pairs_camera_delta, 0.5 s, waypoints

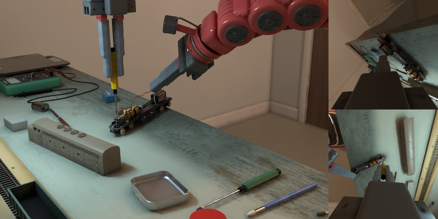R -90 -70 731, 3 95 32, -88 18 -44, 10. L -17 -50 865, -60 45 66, 3 84 -55, 0. Camera 1140, -3 -95 -32

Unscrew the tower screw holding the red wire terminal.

R: position x=+0 y=+2 z=+1 rotation rx=+1.2 ry=+37.6 rz=+12.6 grip=-9 | L: position x=+1 y=+3 z=+1 rotation rx=-0.2 ry=+0.1 rz=-0.3 grip=+1
